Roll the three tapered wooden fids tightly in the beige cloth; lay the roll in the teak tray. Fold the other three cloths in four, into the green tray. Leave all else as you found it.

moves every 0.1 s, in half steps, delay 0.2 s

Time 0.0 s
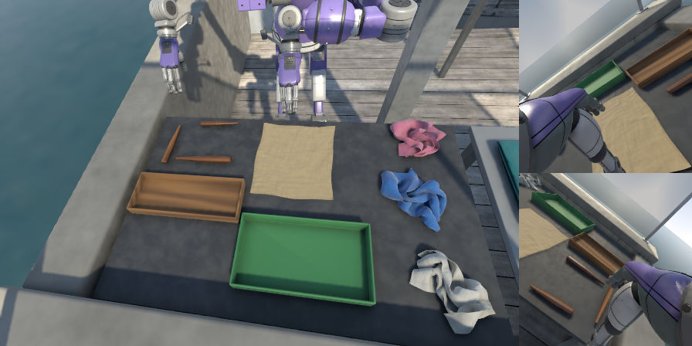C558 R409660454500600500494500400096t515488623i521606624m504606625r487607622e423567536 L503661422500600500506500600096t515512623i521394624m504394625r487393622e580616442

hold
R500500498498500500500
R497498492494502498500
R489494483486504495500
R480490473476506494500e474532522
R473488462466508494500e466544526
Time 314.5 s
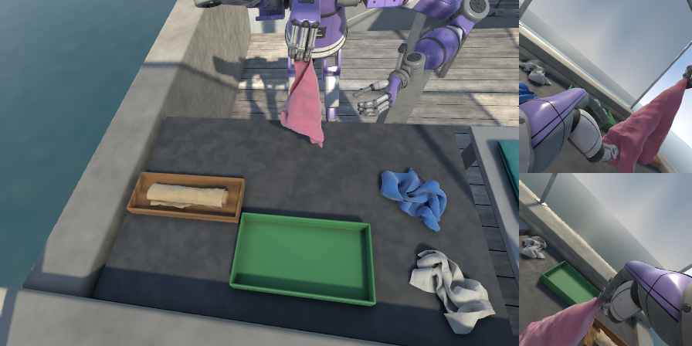C558 R514606398485597480494479402000t516544622i522556625m504554624r488551622e454586455 L561661413403521492494512599041t515481624i521425626m504425625r487425621e661646490

hold
hold
hold
hold
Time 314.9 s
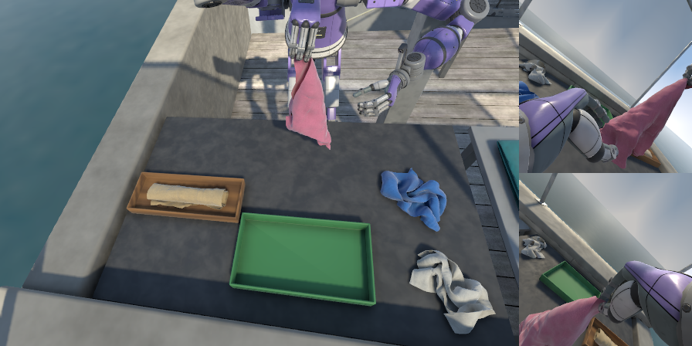C558 R514606398485597480494479402000t516544622i522556625m504554624r488551622e454586455 L561661413403521492494512599041t515481624i521425626m504425625r487425621e661646490

hold
hold
hold
hold
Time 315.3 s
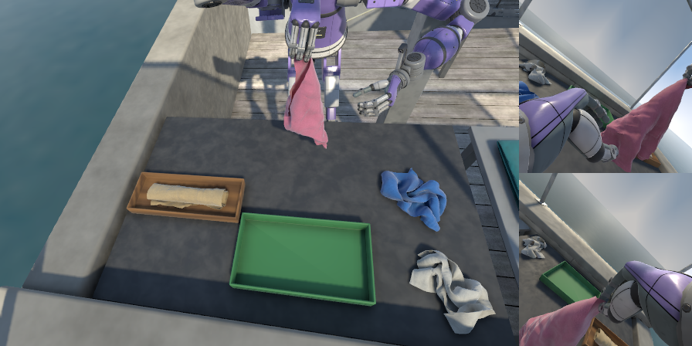C558 R514606398485597480494479402000t516544622i522556625m504554624r488551622e454586455 L561661413403521492494512599041t515481624i521425626m504425625r487425621e661646490

hold
hold
hold
hold
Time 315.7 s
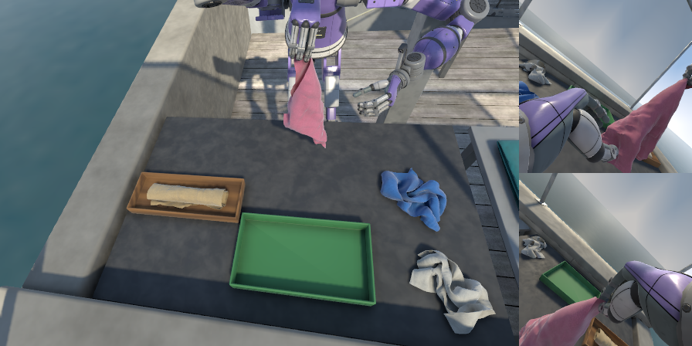C558 R514606398485597480494479402000t516544622i522556625m504554624r488551622e454586455 L561661413403521492494512599041t515481624i521425626m504425625r487425621e661646490

hold
hold
hold
hold
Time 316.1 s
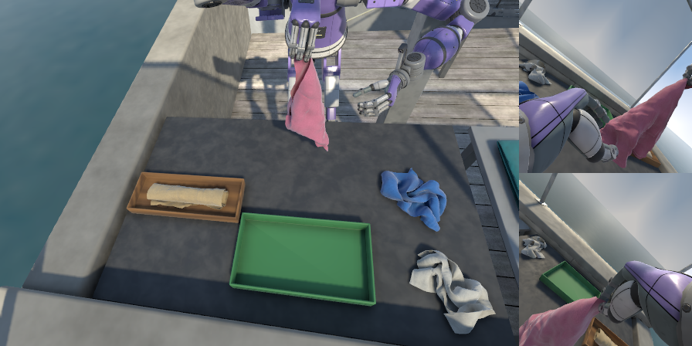C558 R514606398485597480494479402000t516544622i522556625m504554624r488551622e454586455 L561661413403521492494512599041t515481624i521425626m504425625r487425621e661646490

hold
hold
hold
hold
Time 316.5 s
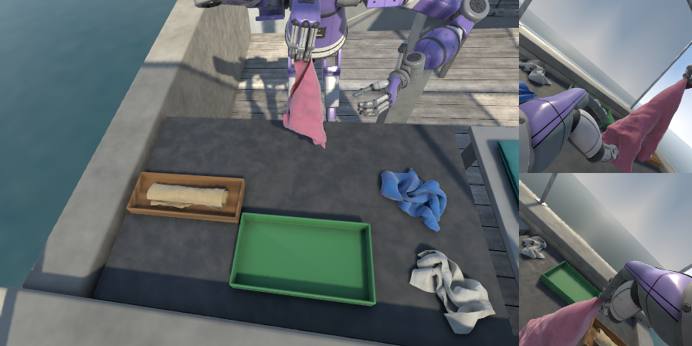C558 R514606398485597480494479402000t516544622i522556625m504554624r488551622e454586455 L561661413403521492494512599041t515481624i521425626m504425625r487425621e661646490

hold
hold
hold
hold
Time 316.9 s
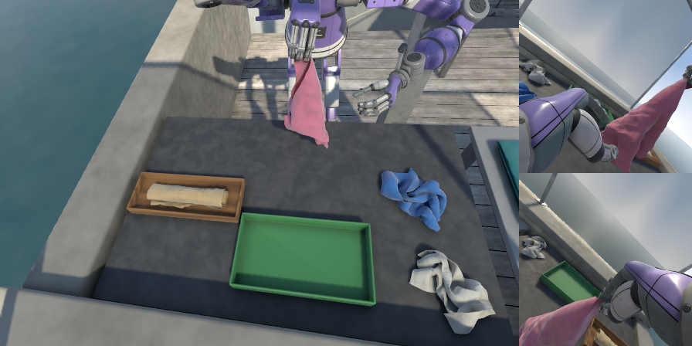C558 R514606398485597480494479402000t516544622i522556625m504554624r488551622e454586455 L561661413403521492494512599041t515481624i521425626m504425625r487425621e661646490

hold
hold
hold
hold
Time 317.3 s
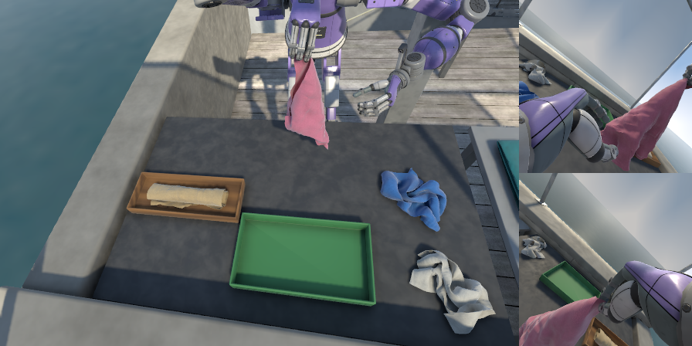C558 R514606398485597480494479402000t516544622i522556625m504554624r488551622e454586455 L561661413403521492494512599041t515481624i521425626m504425625r487425621e661646490

hold
hold
hold
hold
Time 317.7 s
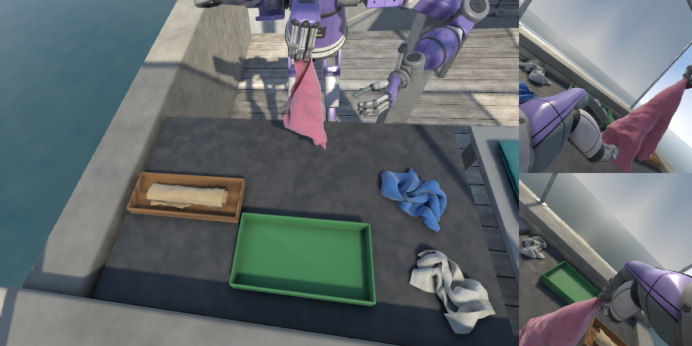C558 R514606398485597480494479402000t516544622i522556625m504554624r488551622e454586455 L561661413403521492494512599041t515481624i521425626m504425625r487425621e661646490

hold
hold
hold
hold
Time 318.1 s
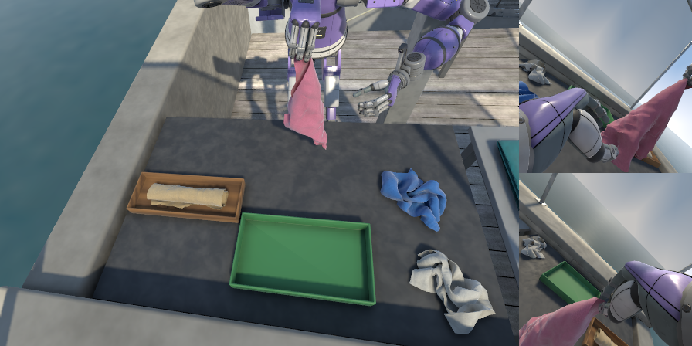C558 R514606398485597480494479402000t516544622i522556625m504554624r488551622e454586455 L561661413403521492494512599041t515481624i521425626m504425625r487425621e661646490

hold
hold
hold
hold
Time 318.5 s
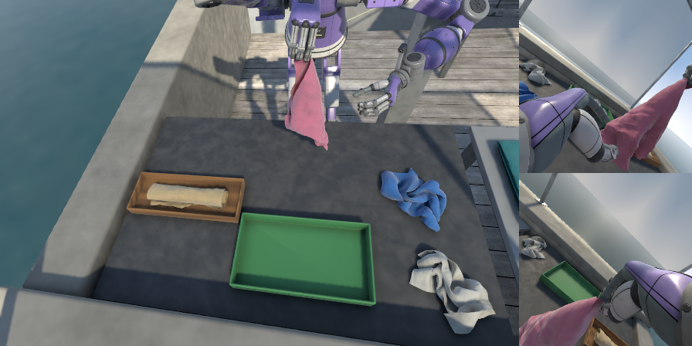C558 R514606398485597480494479402000t516544622i522556625m504554624r488551622e454586455 L561661413403521492494512599041t515481624i521425626m504425625r487425621e661646490

hold
hold
hold
hold
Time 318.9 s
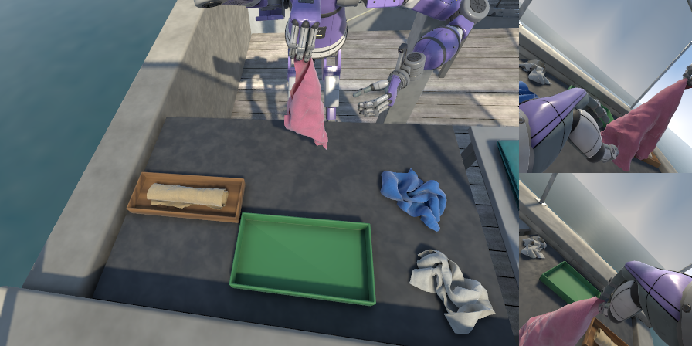C558 R514606398485597480494479402000t516544622i522556625m504554624r488551622e454586455 L561661413403521492494512599041t515481624i521425626m504425625r487425621e661646490

hold
hold
hold
R502498502500492500500
R502498502500484500500
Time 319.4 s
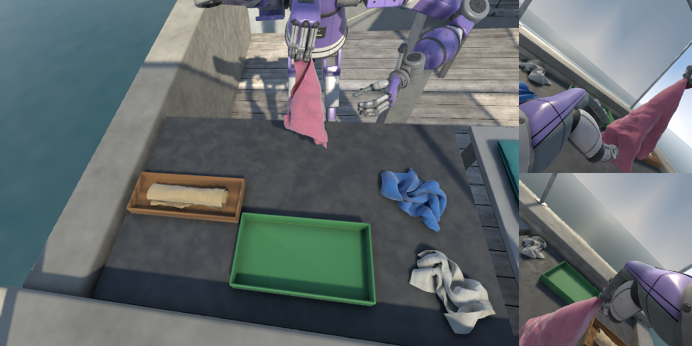C558 R514606398485597480494479402000t516544622i522556625m504554624r488551622e454586455 L561661413403521492494512599041t515481624i521425626m504425625r487425621e661646490

R500500504500476498500
R500500504500470498500
R500498504498468498500
R500498504498466498500
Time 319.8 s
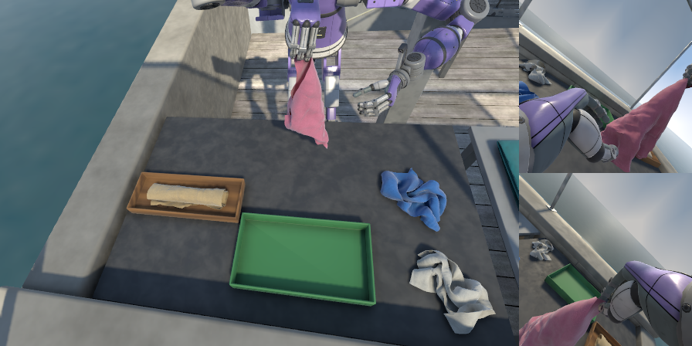C558 R514606398488597479505479402000t516544622i522556625m504554624r488551622e451588455 L561661413403521492494512599041t515481624i521425626m504425625r487425621e661646490

R500500504500466498500
R500500502500466498500
R502500502500466498500e479516511
R502500504500466498500
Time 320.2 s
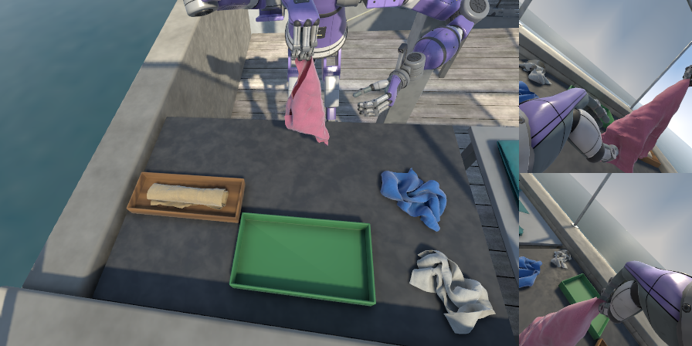C558 R514605398495597476528478406000t516544622i522556625m504554624r488551622e444594457 L561661413403521492494512599041t515481624i521425626m504425625r487425621e661646490

R500500504500468498500
R500500502500468498500
R502500502500468498500
R500500502500466498500
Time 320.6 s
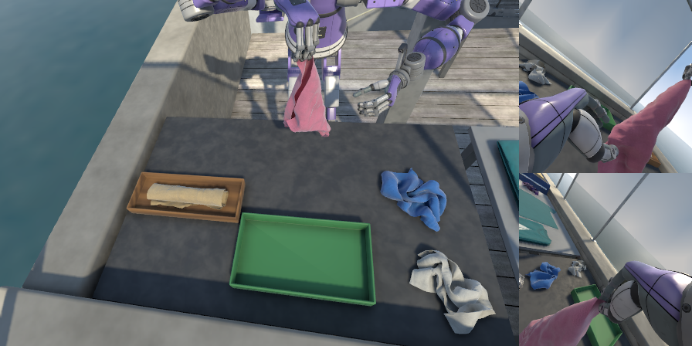C558 R514606398502597476550478416000t515544622i522556625m504554624r488551622e440598459 L561661413403521492494512599041t515481624i521425626m504425625r487425621e661646490

R500498502500466498500
R502500502500468498500
R502500502500468498500
R500500502500466498500
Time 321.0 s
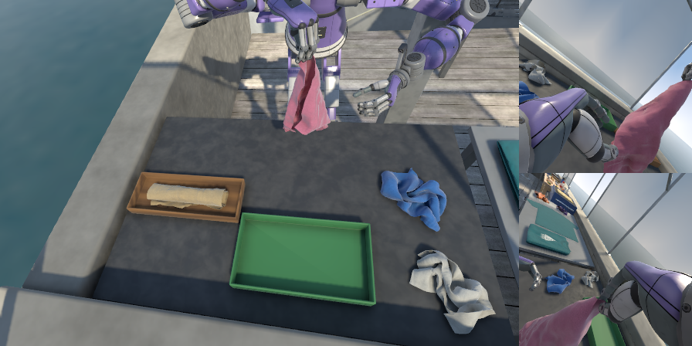C558 R514606398508597477566477429000t515544622i522556625m504554624r488551622e438602459 L561661413403521492494512599041t515481624i521425626m504425625r487425621e661646490

R502502502500466498500
R502500502500468496500e505512492
R502500502500468496500
R502500502500466498500
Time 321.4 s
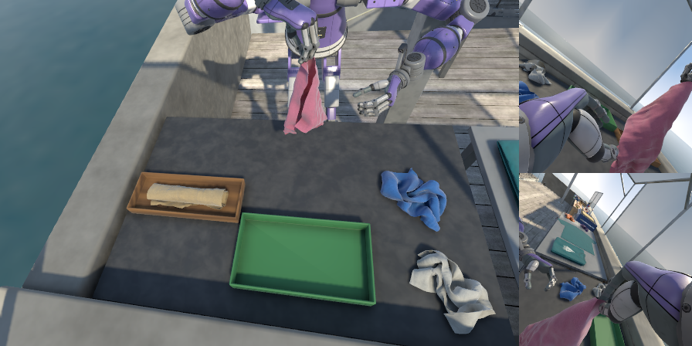C558 R515606399516597480583476450000t515544622i522556625m504554624r488551622e439606457 L561661413403521492494512599041t515481624i521425626m504425625r487425621e661646490

R502504500500466498500
R502502500502466498500
R502502502502468498500
R502500502502468498500
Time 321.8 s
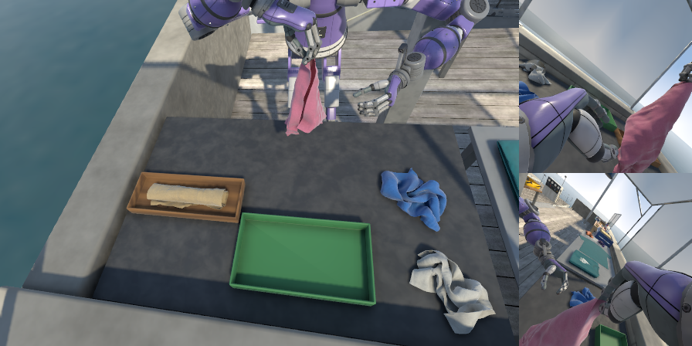C558 R515606399523596485592474471000t515544622i522556625m504554624r488551622e441609454 L561661413403521492494512599041t515481624i521425626m504425625r487425621e661646490

R502502500502468498500
R502502500502466498500
R502502500502466498500
R504502502504468498500
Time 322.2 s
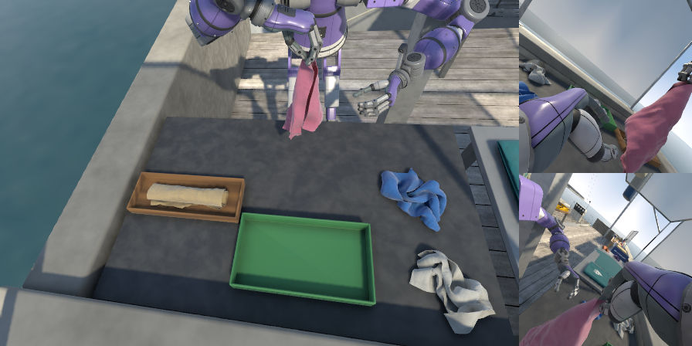C558 R515607399527596493596473494000t515544622i522556625m504555624r488551622e447610450 L561661413403521492494512599041t515481624i521425626m504425625r487425621e661646490

R504502502504468496500
R504502500504468496500e542488479
R504502500504468498500
R504500500502466498500
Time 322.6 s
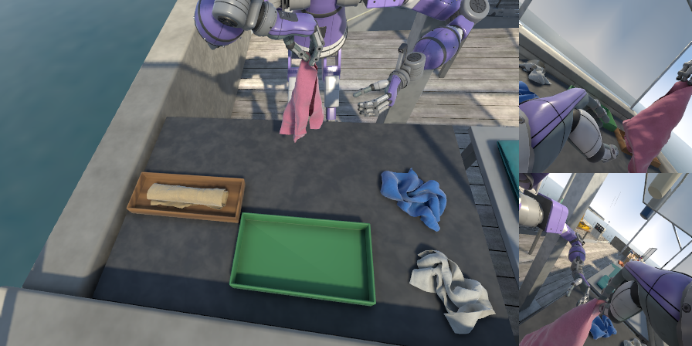C558 R516608399529596501595471514000t515544622i522556625m504555624r488551622e455610445 L561661413403521492494512599041t515481624i521425626m504425625r487425621e661646490

R504502500502468498500
R506504500504468498500
R506504502504474500500e549462493
R504500502502484500500e524454508
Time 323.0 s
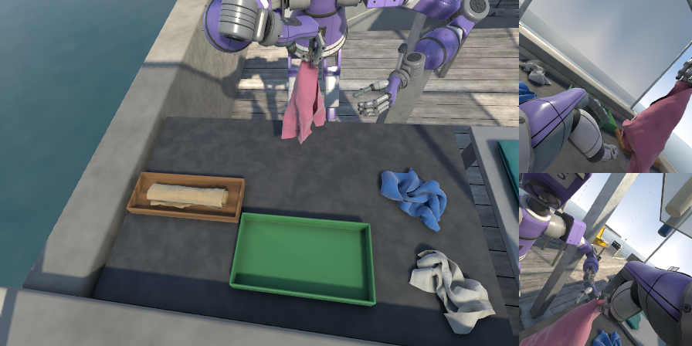C558 R517608399531594512586467538000t514545622i522556625m504555624r488551622e466607440 L561661413403521492494512599041t515481624i521425626m504425625r487425621e661646490

R498496502
hold
hold
hold
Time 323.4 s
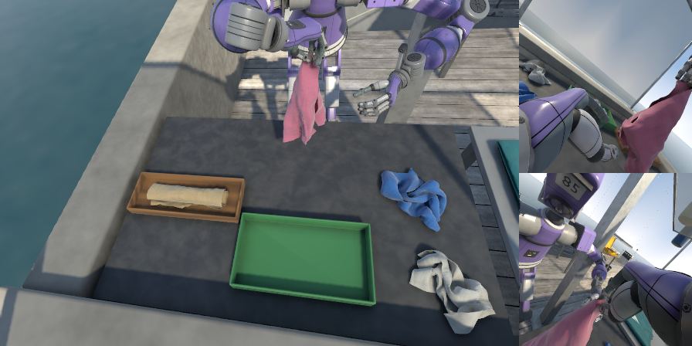C558 R517609399529594518581466548000t514545622i522556625m504555624r488551622e473600440 L561661413403521492494512599041t515481624i521425626m504425625r487425621e661646490

hold
hold
hold
hold
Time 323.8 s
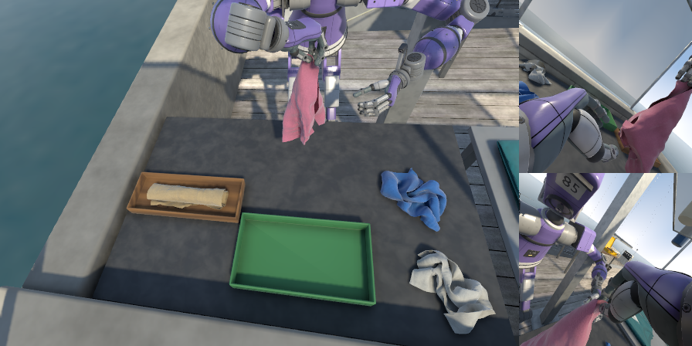C558 R517609399529594518581466548000t514545622i522556625m504555624r488551622e473600440 L561661413403521492494512599041t515481624i521425626m504425625r487425621e661646490

hold
R500498504500498500500
R502498506
R502498504
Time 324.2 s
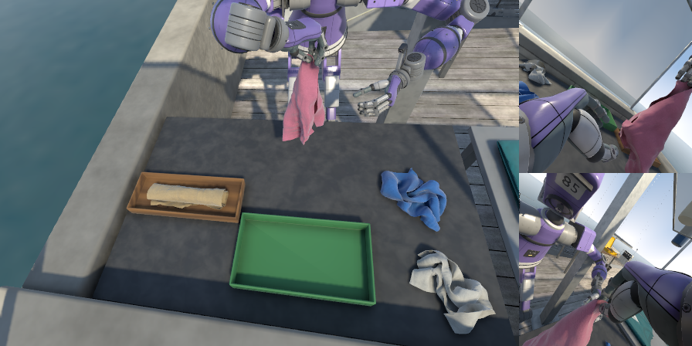C558 R517609399529594518581466548000t514545622i522556625m504555624r488551622e472600440 L561661413403521492494512599041t515481624i521425626m504425625r487425621e661646490

hold
hold
hold
hold
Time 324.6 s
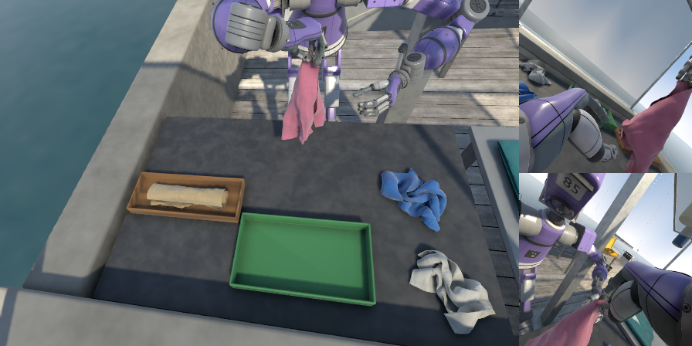C558 R517609399529594518580466549000t514545622i522556625m504555624r488551622e473600440 L561661413403521492494512599041t515481624i521425626m504425625r487425621e661646490

hold
hold
hold
hold
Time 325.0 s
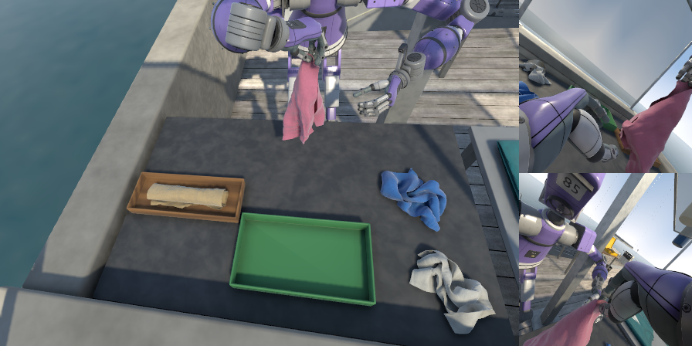C558 R517609399529594518580466549000t514545622i522556625m504555624r488551622e473600440 L561661413403521492494512599041t515481624i521425626m504425625r487425621e661646490

hold
hold
hold
hold
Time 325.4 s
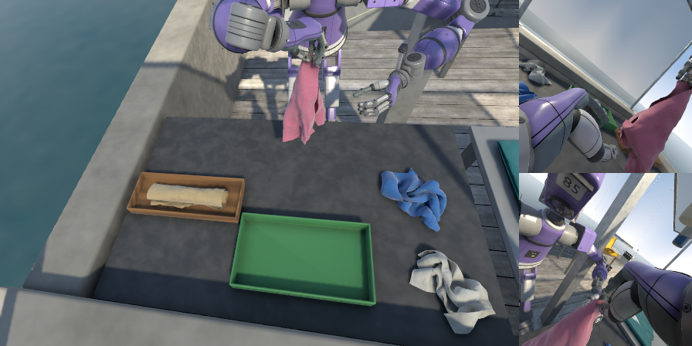C558 R517609399529594518580466549000t514545622i522556625m504555624r488551622e473600440 L561661413403521492494512599041t515481624i521425626m504425625r487425621e661646490

hold
hold
R502498506 L499494492500508494500i500501500r500501500
R503498510 L497488480503514488500
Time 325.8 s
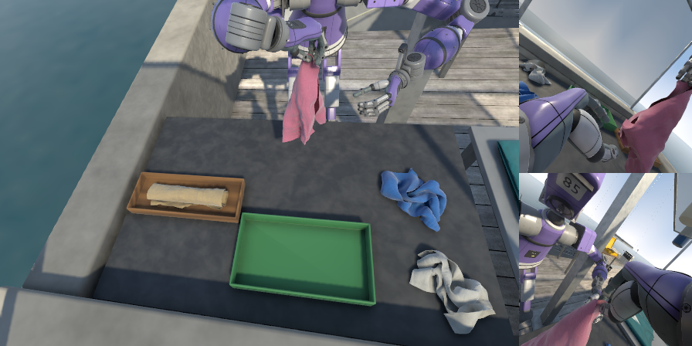C558 R517609399529594518580466549000t514545622i522556625m504555624r488551622e473600440 L561661413403521492494512599041t515481624i521425626m504425625r487425621e661646490

R503500508500498500500 L500484472503516486500
R502502506 L502486472503516488500t500499500
R503500508 L502486474501516488500
R503500510500498500500 L500484472501518484500e493466461
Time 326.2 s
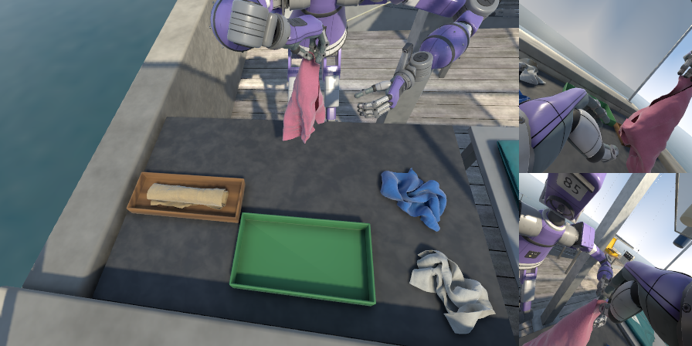C558 R518608401529594518580466550000t514545622i522556625m504555624r488551622e471600440 L561659409404528501504510599041t515481624i521426626m504425625r487425621e661639484

R503500512 L498480468501524480500e487474455
R505500512500498500500 L499478464502526478500
R505500512500498500500 L499480464502526478500
R505500512500496498500e488498505 L498480468500528476500
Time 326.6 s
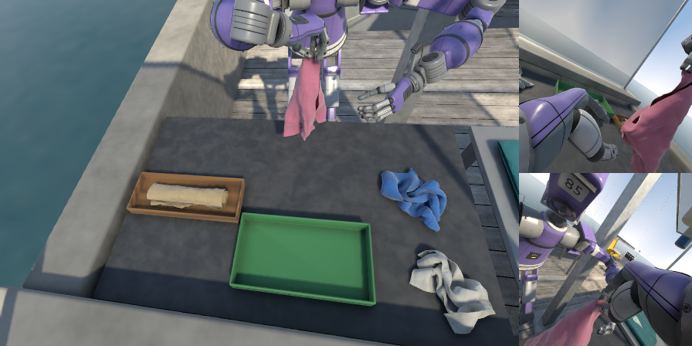C558 R519608403528594519579466550000t514545622i522556625m504555624r488551622e469601441 L561657404408538514519508598040t515481624i521426626m504425625r487425621e659632475

R505500512 L496480472500528478500
R505498514500496500500 L496482474500528478500
R505500514 L495486480500528478500m500501500
R505500512500496500500 L493484483497528480500
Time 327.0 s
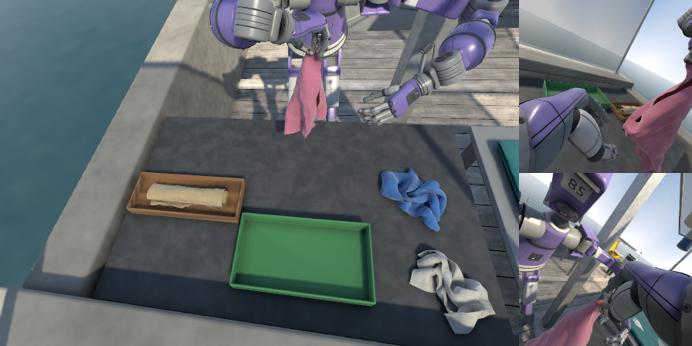C558 R520608405529594519578466552000t514545622i522556625m504555624r488551622e466601442 L560653398421552532539503592040t515481624i521426626m504425625r487425621e654629464

R503500512 L489484485497528480500i500501500
R505500514500496500500 L485484485495528480500
R505500514500496500500 L481486487495528480500
R505500514500496500500 L477486488493528479500t500499500m500501500r500501500
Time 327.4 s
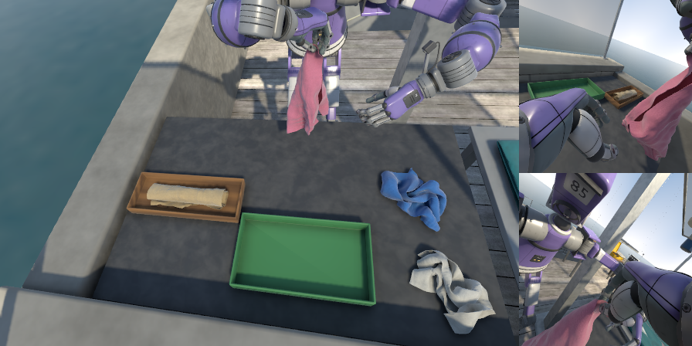C558 R521608409528594520577466554000t514545622i522556625m504555624r488551622e464602442 L559650394440565547559496580039t515481624i521426626m504426625r487425621e646626453

R503500512500496500500 L475488490493528479500i500501500
R503500512500496500500 L472490492493528481500t501497500i500502500
R503500512502496500500 L470492494493528481500t500499500i500501500
R503500512 L468494496491528481500t500499500m500501500r500501500
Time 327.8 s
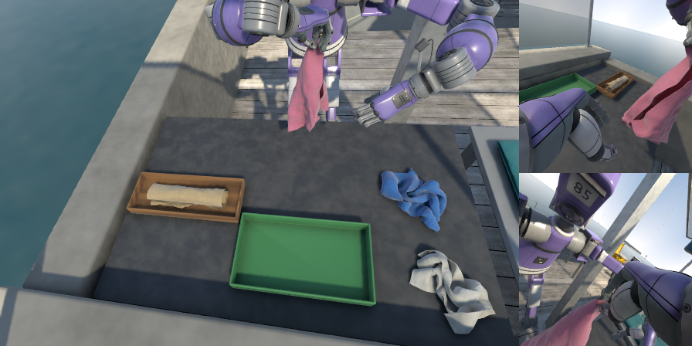C558 R522608411527594520575466557000t514545622i522556625m504555624r488551622e463603442 L555647392461574555574489567038t515480624i521427626m504427625r487426621e635622443

R503500512500498500500 L466496500493530481500e438472470
R503500512500496500500 L459500507493530483500r500501500e442476474
R503500510e498500500 L453504519493530483500i500501500e445482478
R503500508e494498504 L446512530493530483500t500499500m500501500r500501500e453488485
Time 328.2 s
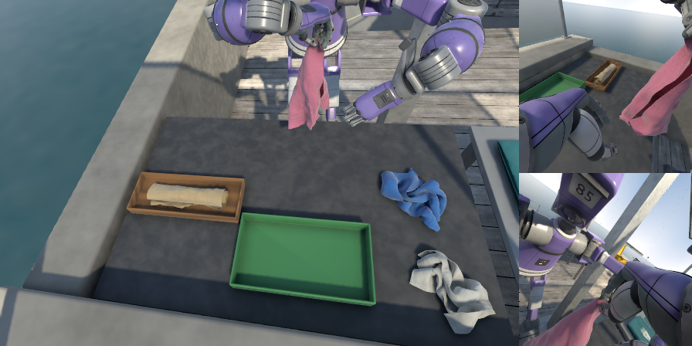C558 R523608414526594521574466558000t514545622i522556625m504555624r488551622e462603443 L550647392481580557584483552036t515479624i521428626m504428625r487427621e622617436

R501496508 L441510538493528487500
R502502506500498498500 L451514535495522490500
R502500504 L466508524496516494500
L481506515498510496500
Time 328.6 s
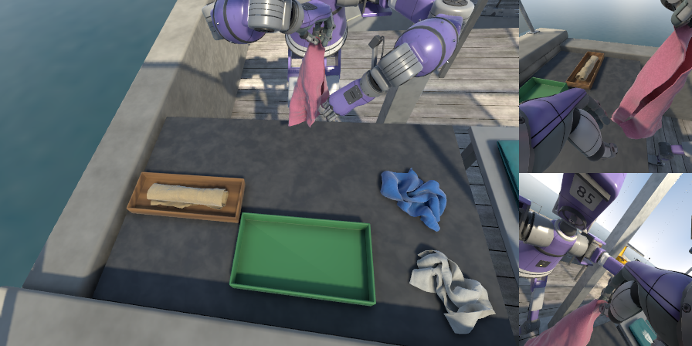C558 R523608416526594522573466559000t514545622i522556625m504555624r488551622e461603443 L538649399504584554591475532034t515478624i521429625m504429625r487428621e610614432

hold
hold
hold
hold
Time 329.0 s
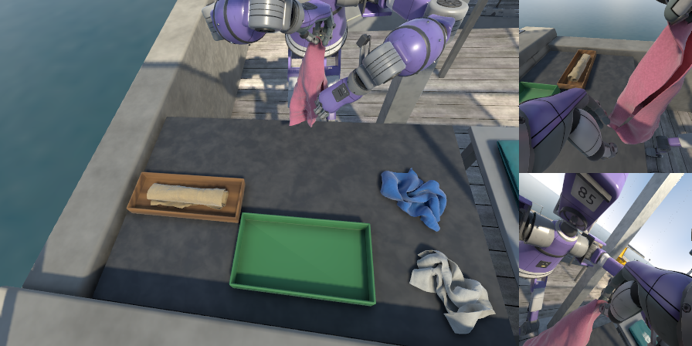C558 R523608416527594522573465559000t514545622i522556625m504555624r488551622e461604443 L535650401510585552592472527034t515478624i521429625m504429625r487428621e606613431

hold
hold
hold
hold
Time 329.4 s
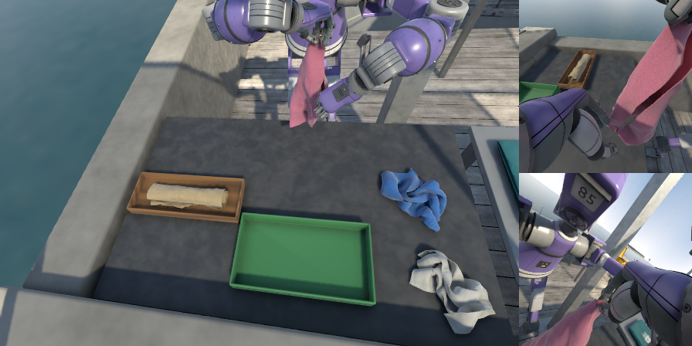C558 R523608416527594522573465559000t514545622i522556625m504555624r488551622e461604443 L535650401510585552592473527034t515478624i521429625m504429625r487428621e607613431

hold
R500500498
hold
hold
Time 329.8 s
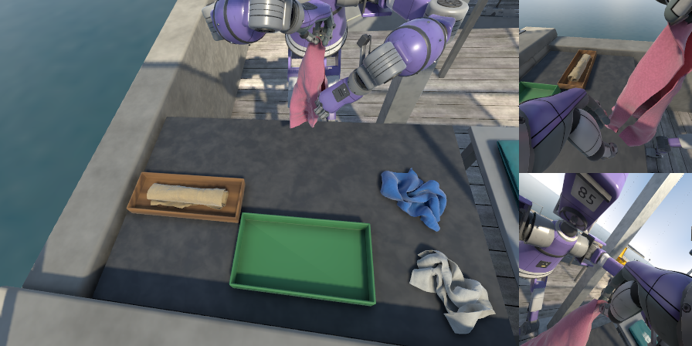C558 R523608416527594522573465559000t514545622i522556625m504555624r488551622e461604443 L535650401510585552592473527034t515478624i521429625m504429625r487428621e607613431

hold
hold
hold
hold
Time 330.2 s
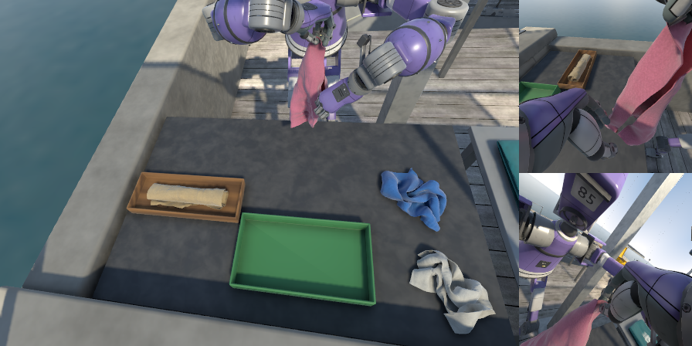C558 R523608416527594522573465559000t514545622i522556625m504555624r488551622e461604443 L535650401510585552592473527034t515478624i521429625m504429625r487428621e607613431

hold
hold
hold
hold
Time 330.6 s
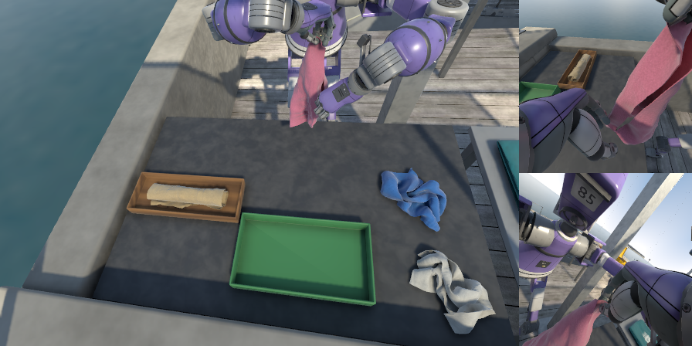C558 R523608416527594522573465559000t514545622i522556625m504555624r488551622e461604443 L535650401510585552592473527034t515478624i521429625m504429625r487428621e607613431

hold
hold
hold
hold
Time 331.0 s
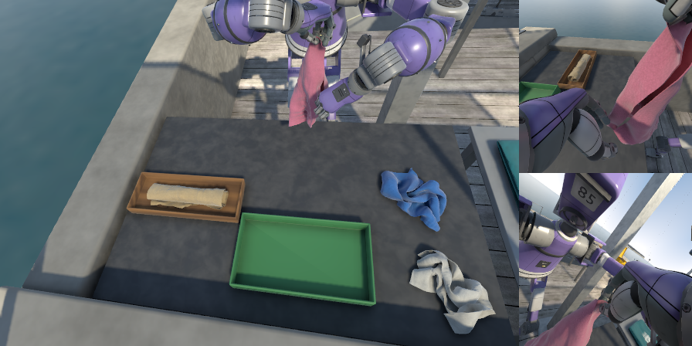C558 R523608416527594522573465559000t514545622i522556625m504555624r488551622e461604443 L535650401510585552592473527034t515478624i521429625m504429625r487428621e607613431

hold
L500506500502502494500t500499500i500501500m500501500r500501500
L500514498505504490500t500497500i500502500m500503500r500503500
L500522496509506485500t500495499i500503499m500501500
L500526496509506483500t500498500i500502500m500502500
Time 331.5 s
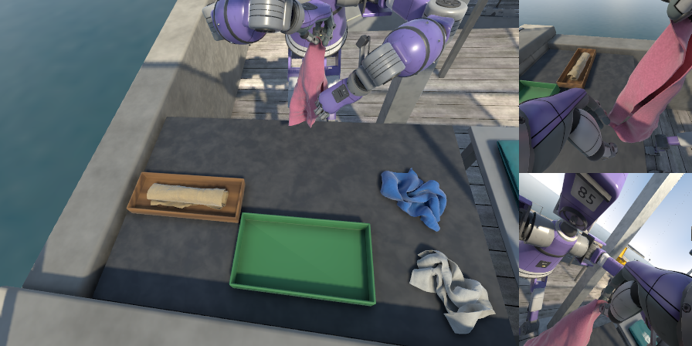C558 R523608416527594522573465559000t514545622i522556625m504555624r488551622e461604443 L536651401512584553592470526033t515478624i521429625m504429625r487429621e606613430

L498528498509506481500t500497500i500502500r500502500
L500528498509506481500t500493498i500504499m500502499r500502500
L498526500509506485500t500499500i500501500m500501500
L498524506505504488500t500494499i500504500m500502500
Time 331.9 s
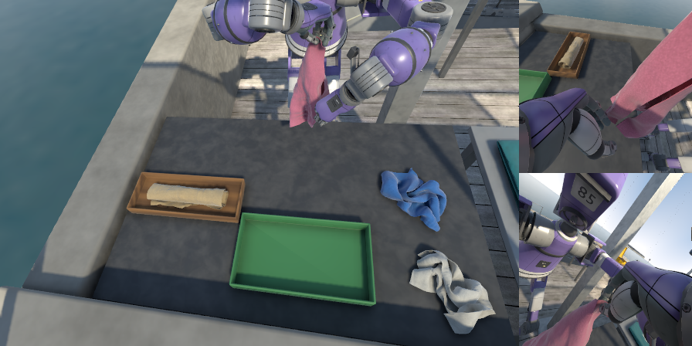C558 R523608416527594522573465559000t514545622i522556625m504555624r488551622e461604443 L536656401525578558588457520027t515474624i521432625m504431625r487432621e597614429

L499516514502502494500t500503501i500499501m500501501
L498508522t500497500i500502500m500501500
L498504526t500503501i500499500e522492502
L496502528i500499500e524490504
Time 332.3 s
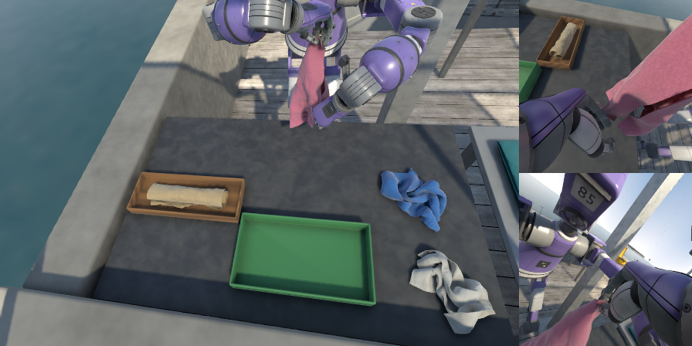C558 R523608416527594522573465559000t514545622i522556625m504555624r488551622e461604443 L536660403532573560585450516021t515470624i521435625m504433625r487433621e592616428

L498498526e524498504
L498498526e522500504
L499498520500500500500
L499500514
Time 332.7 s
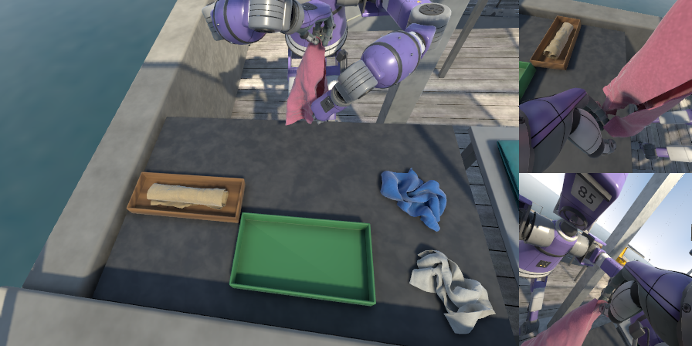C558 R523608416527594522573465559000t514545622i522556625m504555624r488551622e461604443 L536660408532574560585450516024t515472624i521434625m504433625r487433621e597615429

hold
L500500502
hold
hold
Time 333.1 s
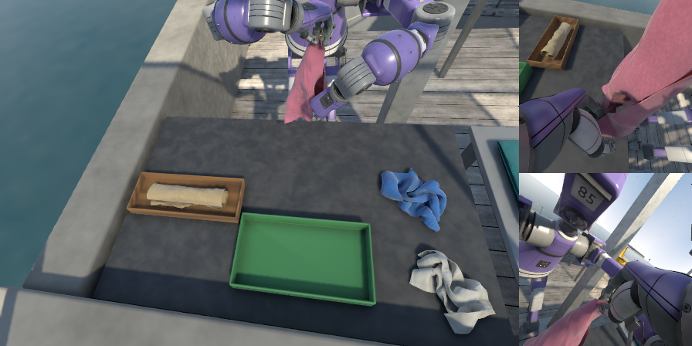C558 R523608416527594522573465559000t514545622i522556625m504555624r488551622e461604443 L535660411532574560585450516024t515472624i521434625m504433625r487433621e599615429

hold
hold
hold
hold
